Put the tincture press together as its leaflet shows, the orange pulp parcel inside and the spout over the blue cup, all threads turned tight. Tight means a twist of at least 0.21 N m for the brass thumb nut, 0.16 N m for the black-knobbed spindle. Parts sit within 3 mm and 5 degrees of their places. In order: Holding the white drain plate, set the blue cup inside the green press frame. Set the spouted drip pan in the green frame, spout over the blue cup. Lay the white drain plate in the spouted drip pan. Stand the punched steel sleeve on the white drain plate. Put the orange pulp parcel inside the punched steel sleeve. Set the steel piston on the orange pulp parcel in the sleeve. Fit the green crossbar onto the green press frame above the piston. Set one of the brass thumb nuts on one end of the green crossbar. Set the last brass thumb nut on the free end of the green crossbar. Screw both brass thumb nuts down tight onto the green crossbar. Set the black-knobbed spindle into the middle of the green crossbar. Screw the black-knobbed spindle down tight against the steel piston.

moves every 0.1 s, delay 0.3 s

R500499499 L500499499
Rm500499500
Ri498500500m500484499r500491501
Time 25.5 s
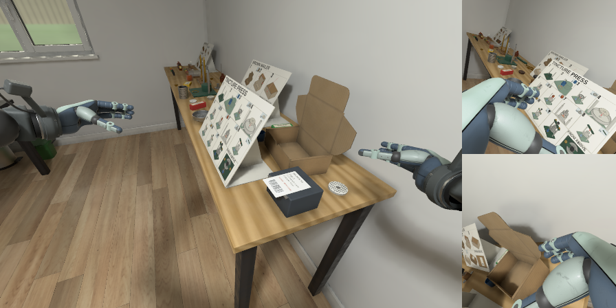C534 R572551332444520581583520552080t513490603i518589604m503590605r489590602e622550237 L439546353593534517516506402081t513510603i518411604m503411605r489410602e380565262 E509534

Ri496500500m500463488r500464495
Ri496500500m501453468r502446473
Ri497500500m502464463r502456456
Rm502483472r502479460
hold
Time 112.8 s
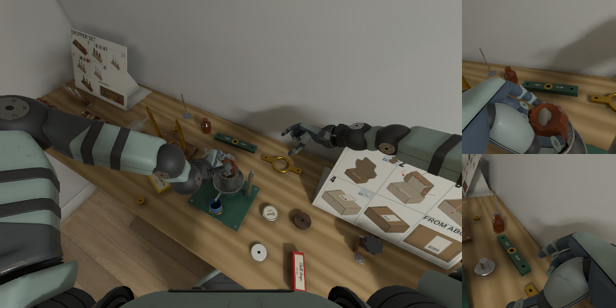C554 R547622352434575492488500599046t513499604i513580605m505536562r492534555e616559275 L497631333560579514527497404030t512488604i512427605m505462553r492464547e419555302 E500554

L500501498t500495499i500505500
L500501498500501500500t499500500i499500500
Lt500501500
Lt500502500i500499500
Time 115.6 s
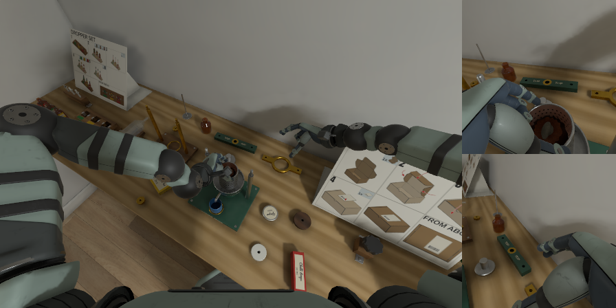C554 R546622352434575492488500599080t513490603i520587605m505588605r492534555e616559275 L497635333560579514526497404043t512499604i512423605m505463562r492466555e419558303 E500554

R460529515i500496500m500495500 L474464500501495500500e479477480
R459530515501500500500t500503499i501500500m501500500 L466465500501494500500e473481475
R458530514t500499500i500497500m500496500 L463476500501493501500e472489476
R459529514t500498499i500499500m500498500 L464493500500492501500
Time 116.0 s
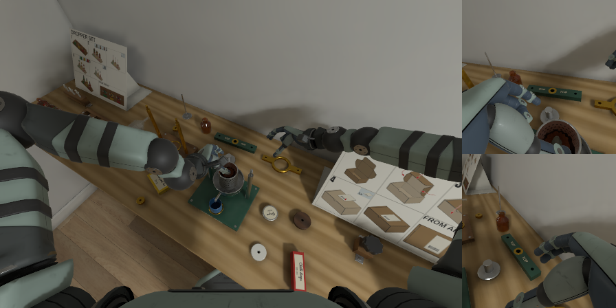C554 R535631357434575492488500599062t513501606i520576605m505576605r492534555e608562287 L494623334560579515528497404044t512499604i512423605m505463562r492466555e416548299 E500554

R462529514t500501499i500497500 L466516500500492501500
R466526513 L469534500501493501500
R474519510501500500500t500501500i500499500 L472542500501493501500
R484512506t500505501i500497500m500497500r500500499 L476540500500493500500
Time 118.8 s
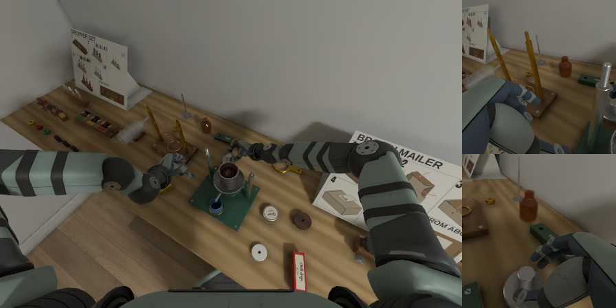C554 R500663368434575492488499599037t513514604i520564605m505565605r492534555e576585307 L464635335552580530550500413044t512499604i512422605m505463562r492466555e394562285 E500554

Rt500504500i500494500m500495500
Rt500504500i500494500m500495500
Rt500504500i500494500m500495500
Rt500504500i500499500m500495500
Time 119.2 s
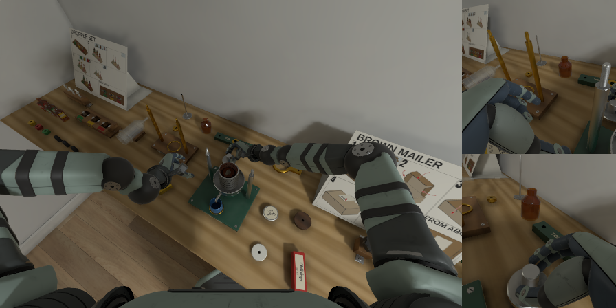C554 R499664368434575492488499599027t513519604i520558606m505559605r492534555e575586307 L464635335552580530550500413044t512499604i512422605m505463562r492466555e394562285 E500554

Rt500504500m500495500
Rt500504499i499496499m500498499
Rt501513497i499491498m500494497r500500498
R501494499t501516495i499490497m500493496
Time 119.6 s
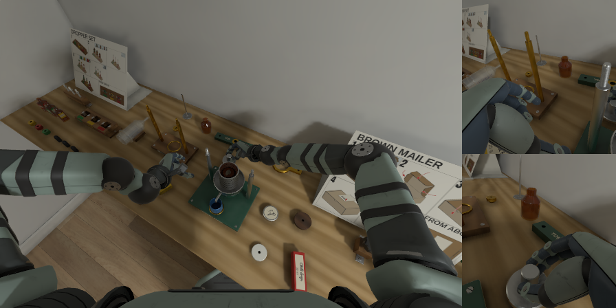C554 R499664368434575492488499599018t513522605i520553606m505553606r492534555e575586307 L464635335552580530550500413044t512499604i512422605m505463562r492466555e394562285 E500554

R501483499t501516495r500500497
R500470498t502519494i498490497m500491496e509482500
R499461493500498500500t503521493i498489497m499490496r500500498e511477500
R497456487500496500500t504523492i498488496m499489495r500500498e513472498
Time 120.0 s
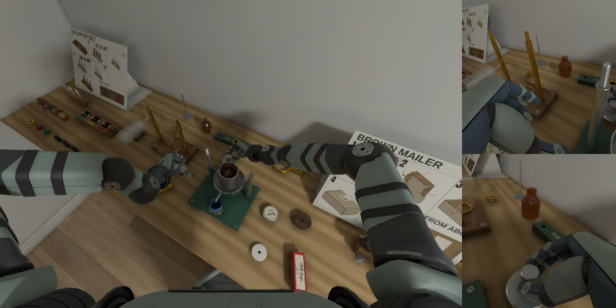C554 R499664367434575492488499599016t512523605i520551606m505552605r492534554e575586307 L464635335552580530550500413044t512499604i512422605m505463562r492466555e394562285 E500554

R495453482500494501500r500500498
R494451478500492501500t504523491i497488495r500500498
R494451476500492500500r500500498
R495454475500492500500
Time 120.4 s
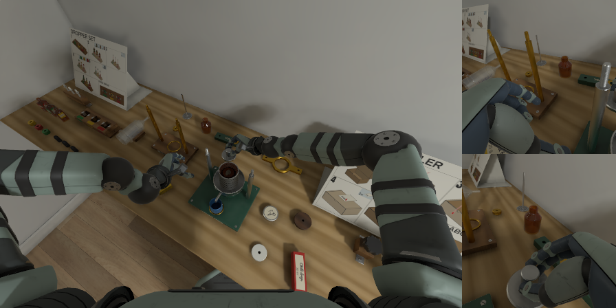C554 R499649365434575490485499599015t512524604i521551606m505552605r492534551e580575306 L464635335552580530550500413044t512499604i512422605m505463562r492466555e394561285 E500554

R498461472500492500500
R502473467500492500500t505523492r500501499
R507489462500492501500
R510501463500493501500
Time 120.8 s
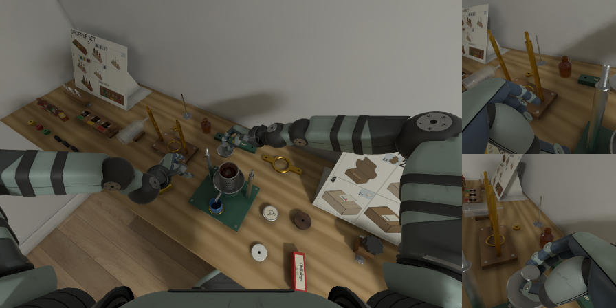C554 R496629355436575483474499596014t512524604i520551606m505552605r492534549e586561303 L464635335552580530550500413044t512499604i512422605m505463562r492466555e394562285 E500554

R509504471500495500500e515506492
R506503481r500501499e509506495
Re504503498
hold
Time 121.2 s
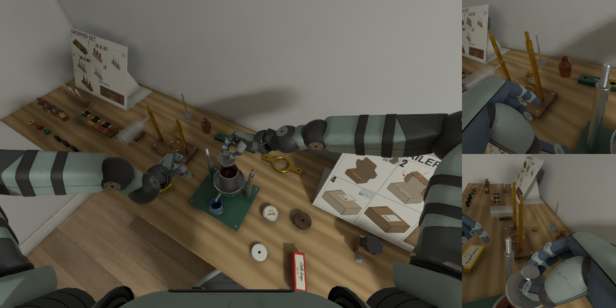C554 R498623340438574476463499593015t513524604i520551606m505551605r492535548e594556298 L464635335552580530550500413044t512499604i512422605m505463562r492466555e394562285 E500554

hold
hold
R500504497501500499500
R500509497502500498500
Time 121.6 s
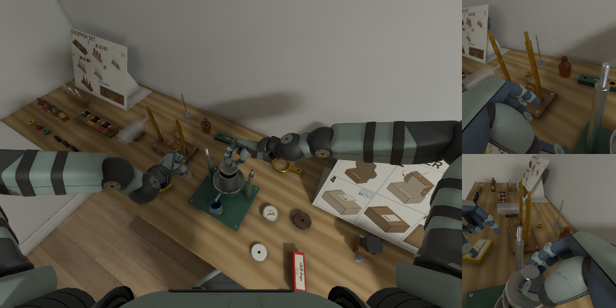C554 R500624335438575475461499592015t513524604i520551606m505551605r492536547e596557296 L464635335552580530550500413044t512499604i512422605m505463562r492466555e394562285 E500554

R500509497
R500506499501500500500
R500506499
R501507499
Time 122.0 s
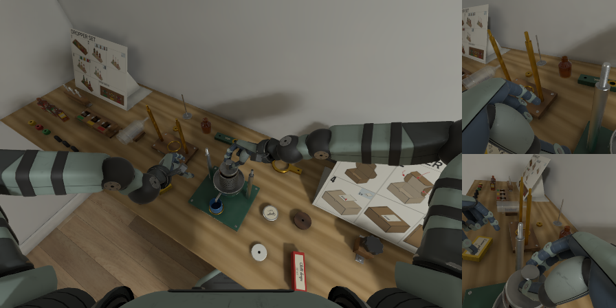C554 R500626335440576476461498592015t513524604i520551606m505551605r492536547e596558297 L464635335552580530550500413044t512499604i512422605m505463562r492466555e394562285 E500554

R501510498t502523491i498487495m500490496r500501500
R501510498
R501506499
hold
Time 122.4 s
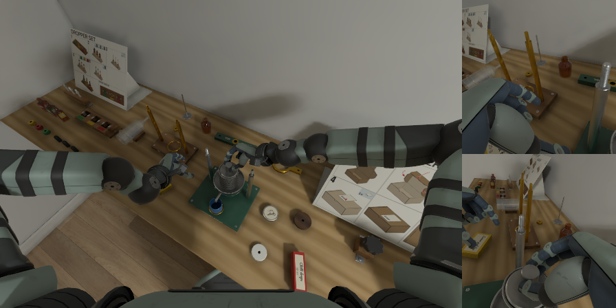C554 R500630335440576476461498592014t513524604i520551606m505551605r492536547e595560297 L464635335552580530550500413044t512499604i512422605m505463562r492466555e394562285 E500554

hold
R500497498
R501494498
R501493498
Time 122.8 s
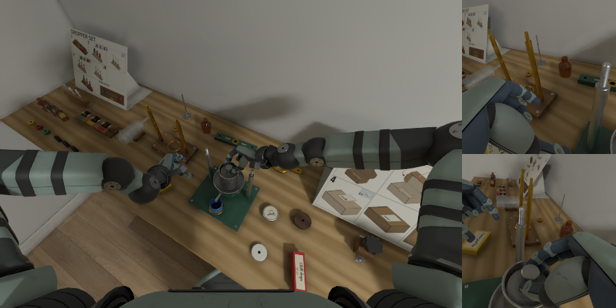C554 R500633335440576476461498592014t513524604i520551606m505552605r492537547e595562298 L464635335552580530550500413044t512499604i512422605m505463562r492466555e394562285 E500554

hold
R501497498
R501498499
R500501500
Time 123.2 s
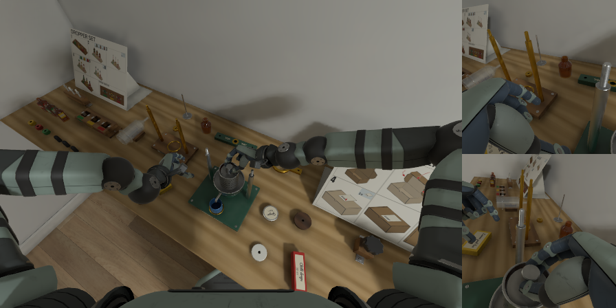C554 R500631334440576476461498592014t512524604i520551606m505552605r492537547e595561298 L464635335552580530550500413044t512499604i512422605m505463562r492466555e394562285 E500554

R498503501
R499503501
R500502500t505523492m499489495
hold
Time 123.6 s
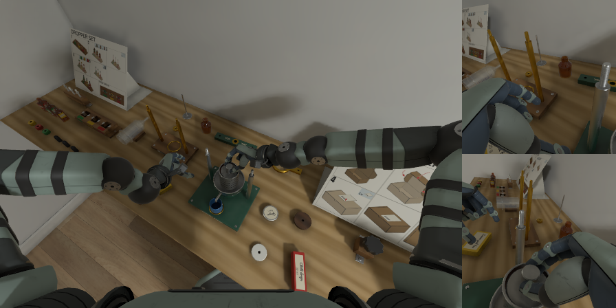C554 R500632335440576476461498592014t512524604i520551606m505552605r492537547e595561298 L464635335552580530550500413044t512499604i512422605m505463562r492466555e394562285 E500554

R501500498
hold
hold
R500501498t502518495i499490497m500492497
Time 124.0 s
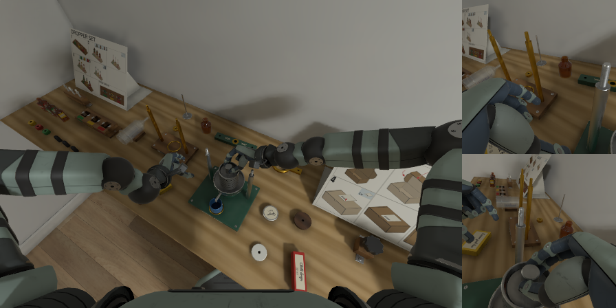C554 R499633335440576476461498592014t513524604i520551606m505552605r492537547e594562298 L464635335552580530550500413044t512499604i512422605m505463562r492466555e394562285 E500554

Rt501506499i500497499m500497499
Rt499500500i500501500m500501500
Rt500500499
R500500499t500500499i499501500m500501500
R501498499t500499500m500501500
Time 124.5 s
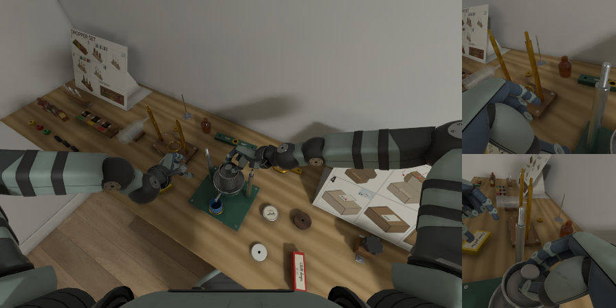C554 R499633335440576476461498592016t513523605i521552606m505552605r492537547e594562298 L464635335552580530550500413044t512499604i512422605m505463562r492466555e394562285 E500554

R504490500t500497500i499503500m500503500
R507480502t500494500i500509499m500508500r500499502
R509476506500502500500t500492500i500512499m500510500r500498505
R511479511500504500500t500501500i500502500m501501500r500498506
R512488518500507500500t499500500i500501500m501501500r500498505
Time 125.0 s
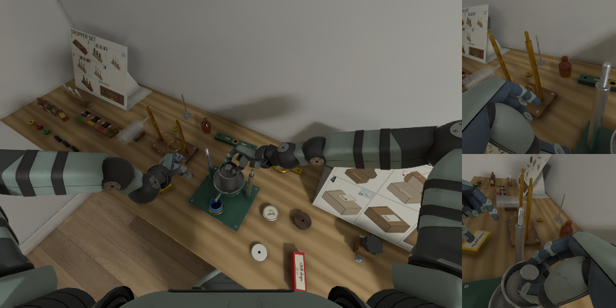C554 R500632335440576476461498592020t513521604i520554606m505554605r492537547e595561298 L464635335552580530550500413044t512499604i512422605m505463562r492466555e394562285 E500554

R511498525500511499500t499498500i500501500m500503500r500499504
R509513530500514499500t500492500i500507500m500508500
R506525533500516499500t500490500i500510500m500510500
R505530535500517499500t500489500i500511500m500511500
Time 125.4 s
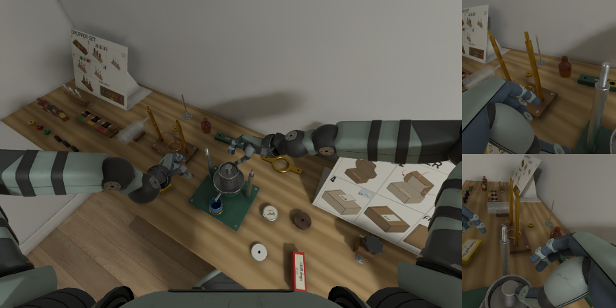C554 R504623341438576480467498594030t513518604i520561606m505560606r492534553e597556295 L464635335552580530550500413044t512499604i512422605m505463562r492466555e394562286 E500554

R505530536500518499500t500490500i500509500m500510500
R505530536500519499500t500494500e479525515
R505530535500518499500
R505531535500518498500
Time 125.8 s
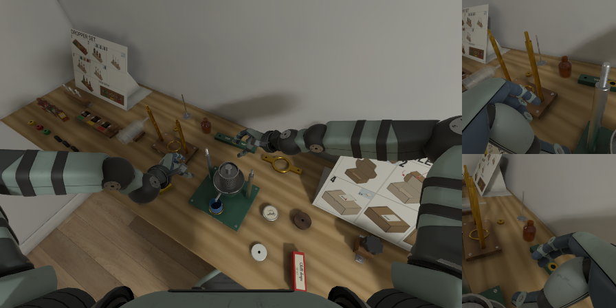C554 R507632356436577494489499599049t513508605i520571606m505570606r492534555e592561300 L464635335552580530550500413044t512499604i512422605m505463562r492466555e394562285 E500554

R505530536500518499500
R504529534500517499500
R504526530500516499500
R503519522501512499500
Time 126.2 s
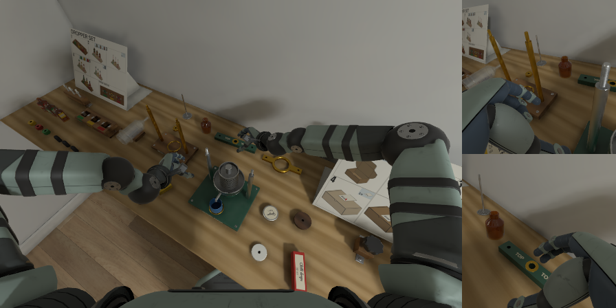C554 R509646372438578511516499599061t513502605i520576606m505577606r492534555e582571306 L464635335552580530550500413044t512499604i512422605m505463562r492466555e394561285 E500554

R502512514501508499500
R502505507
hold
hold
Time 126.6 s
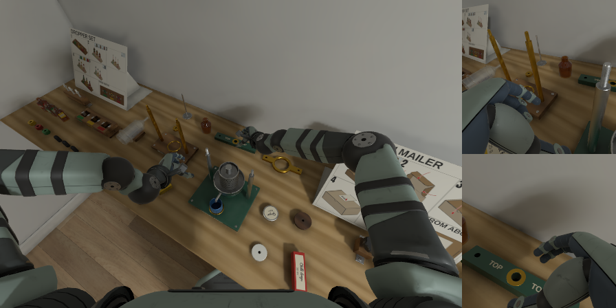C554 R511657386443579524538499592061t513502604i520576606m505577606r492534555e570581309 L464635335552580530550500413044t512499604i512422605m505463562r492466555e394561285 E500554

hold
R497506500t500502500m500498500
R494513502t500505500i500497500m500495500
R492516502t500505500
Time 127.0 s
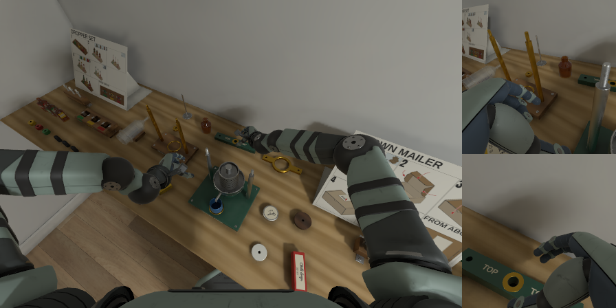C554 R511659388444579526541499591061t513502604i520576606m505577606r492534555e568583309 L464635335552580530550500413044t512499604i512422605m505463562r492466555e394561285 E500554

R492515503500501500500t500506500i500495500m500494500
R493513502t500507500i500493500m500493500
R494510501t500510500i500491500m500491500
R498505500t500511500i500489500m500489500
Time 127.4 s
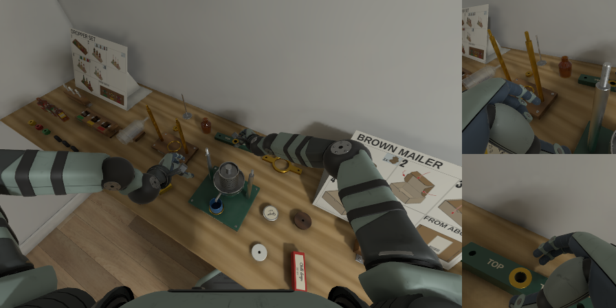C554 R508665390444579526541499591054t513506604i520573606m505572606r492534555e564587309 L464635335552580530550500413044t512499604i512422605m505463562r492466555e394561285 E500554

Rt500510500i500489500m500489500
Rt500510500i500489500
Rt500499499i500498499m500498499
Rt500505499i500497499m500496498
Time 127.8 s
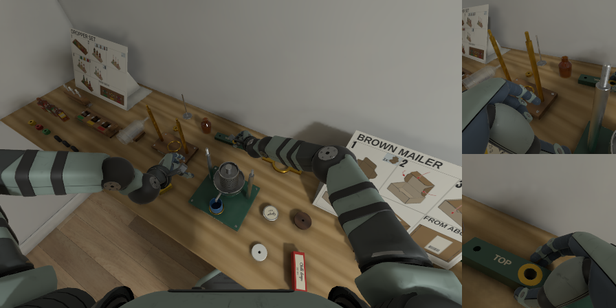C554 R506668391445579527542499591033t513516605i520563606m505561606r492534555e559591309 L464635335552580530550500413044t512499604i512422605m505463562r492466555e394561285 E500554

Rt501512497i499495498m500494497r500500498
Rt501517496i499493498m500492497
Ri499493498r500500497
R500499498i499492498
R501490498m499492498r500500498
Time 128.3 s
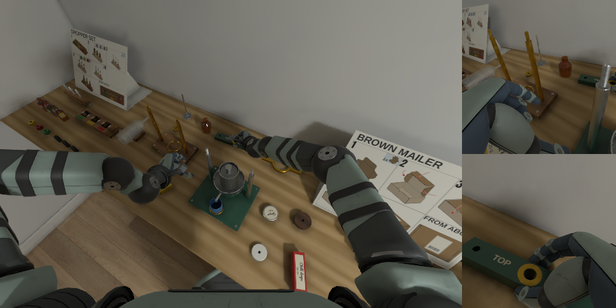C554 R506668391445579527542499591029t513517604i520559605m506559605r491534554e558591309 L464635335552580530550500413044t512499604i512422605m505463562r492466555e394562285 E500554

R501478497r500500498
R502466495t502514497i499493499r500500498
R501461489t502516496r500500498
R502459480501501500500r500500498e522472500
R501458471500502500500i500492498r500501498e525472498
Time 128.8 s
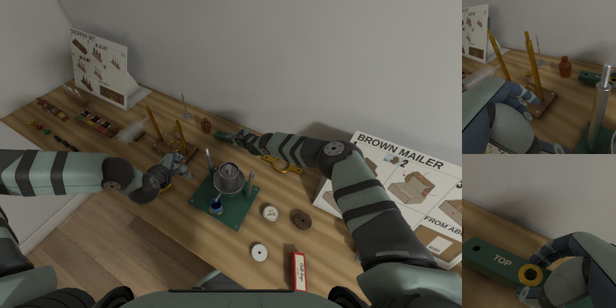C554 R506662390445579526542499591029t512518604i520559605m505559606r491534551e560588309 L464635335552580530550500413044t512499604i512422605m505463562r492466555e394561285 E500554

R501457467t502515497m500491497r500501498e522473496 Le501499501
R500457467500501500500
R501458466500501500500
R501458466500502500500r500501499
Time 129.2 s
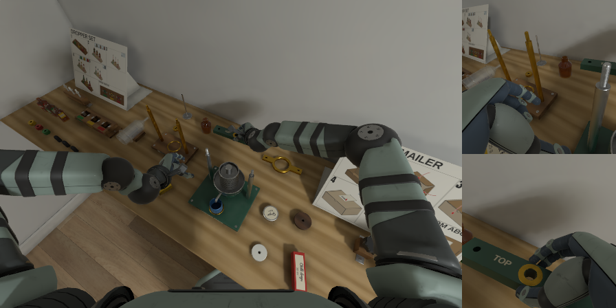C554 R507646381445579527544499590029t512518604i520559605m505559606r491534549e570575309 L464635335552580530550500413044t512499604i512422605m505463562r492466555e394562285 E500554

R500457467
R500457467500501500500
R500458467500502500500e501475494
R500460466
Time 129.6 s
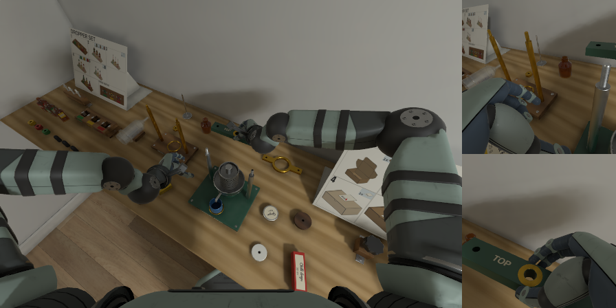C554 R507627367446579529545498589029t512517604i520559605m505559606r491535547e578563306 L464635335552580530550500413044t512499604i512422605m505463562r492466555e394561285 E500554

R497469464
R493480462500502500500e478466494
R488497462e462463494
R485510464e454468494
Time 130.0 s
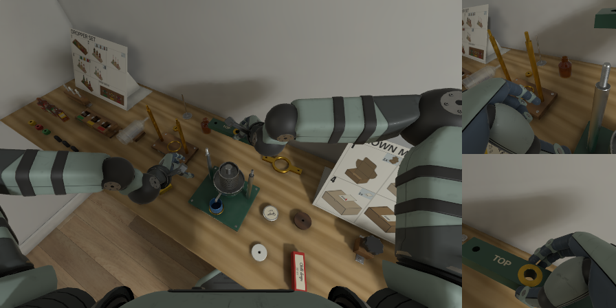C554 R507611353446579530547498588029t512517604i520559605m505559606r491536547e579551304 L464635335552580530550500413044t512499604i512422605m505463562r492466555e394561285 E500554

R488513472499501499500e456477494
R493509481e467486494
R498505490500501500500e483494497
Rt503516496m500492497e495499499 L503499499500500500500
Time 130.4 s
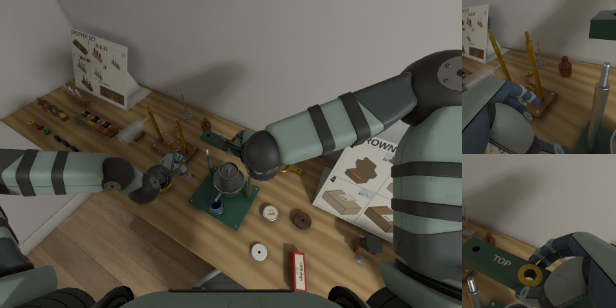C554 R501611337447579531548498588029t512517605i520559605m505559606r491536547e565537301 L464635335552580530550500413044t512499604i512422605m505463562r492466555e394561286 E500554

hold
hold
R500502498499500500500e498500500
R499506498498501500500e495500500
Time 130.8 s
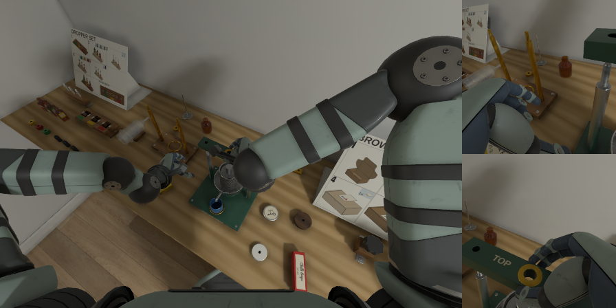C554 R500613334447579532549498587029t513517604i520559605m505559606r491536547e555532299 L464635335552580530550500413044t512499604i512422605m505463562r492466555e394561286 E500554

R500506498e493499499
R501505498e494499499
R501505498e496502501
R501507499e497505503
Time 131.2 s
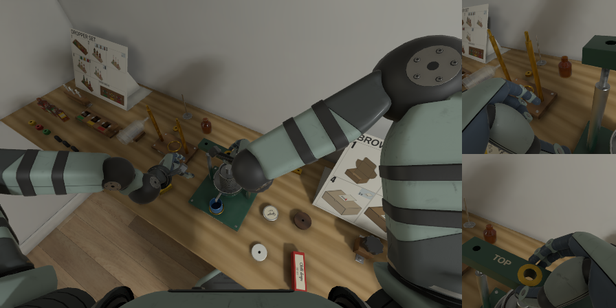C554 R500615334448579531550499587029t513517604i520559605m505559605r491536547e554532299 L464635335552580530550500414044t512499604i512422605m505463562r492466555e394561286 E500554

R502509499e497508504
R502511498
R501511498
R501509498
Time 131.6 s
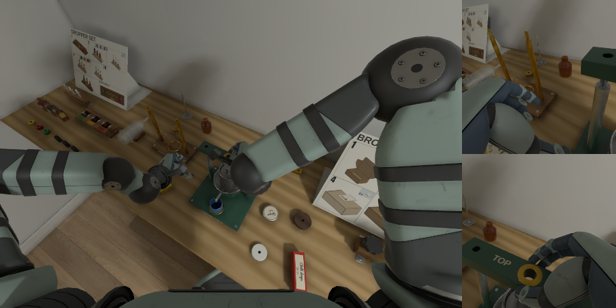C554 R499619334448579531550499587029t513517604i520559605m505559605r491536547e551533299 L464635335552580530550500414044t512499604i512422605m505463562r492466555e394561286 E500554

R501504498
R501501498
hold
hold
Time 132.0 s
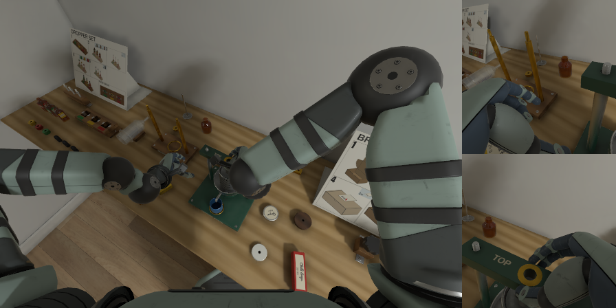C554 R500623334448579531550499587029t513517604i520559605m505559605r491536547e549536301 L464635335553580530550500413044t512499604i512422605m505463562r492466555e394561285 E500554

Lm500500501
Lt500503500i502496500m500500510
Lt500507500i505492500m499488529
Lt500510499i505491499m499469539
Lt500509499i506493499m500451532
Lm501459515
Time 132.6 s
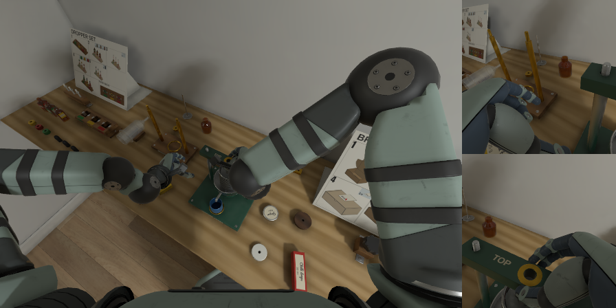C554 R500623334448579531550499587029t513517604i520559605m505559605r491536547e549536301 L464635335553580530550500414044t512500604i513421605m505464565r492466555e394561286 E500554

R501499499 Lm501474502
hold
hold
hold
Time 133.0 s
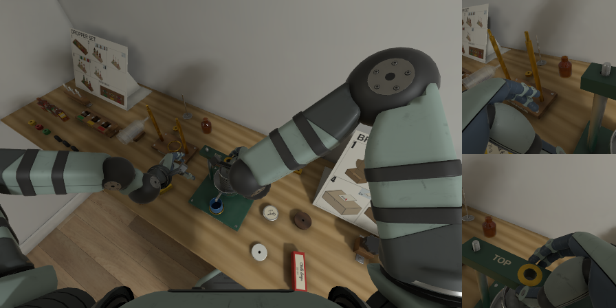C554 R500623334448579531550499587029t513517604i520559605m505559605r491536547e549536301 L464635335553580530550500414081t512510603i520411604m504421606r492466555e394561286 E500554

hold
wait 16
Rt501509499i499496500m500496499 L491504496498499503500t500492501i500503501m500504500
Rt500501500i500499500m500499500 L480510492495499507500t500490501i500506501m500507500
Rt500499500i500501500m500501500 L470515489493498511500t500491501i500509501m500510500
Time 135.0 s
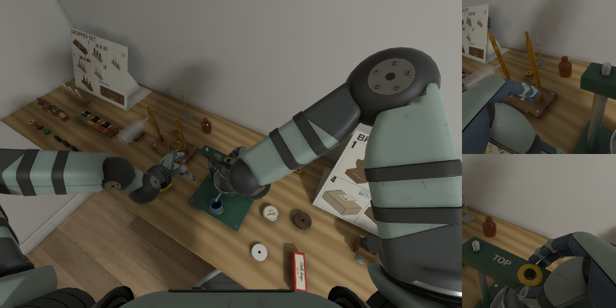C554 R500623334448579531550499587029t513517604i520559605m505559605r491536547e549536301 L464635335553580530550500414081t512511603i520411604m505411605r492466555e394561286 E500554

L463520487491497514500t500493500i500510500m500506500e497500497
R501500499t500499500i500501500m500501500 L459522486490497515500t500495500i500504499m500506500
R502498498i500501500m500501500 L458523485490497516500i500504499m500504500
R506490496t500496500i500504500m500504500 L458523486490497516500t500494500i500501500m500504500
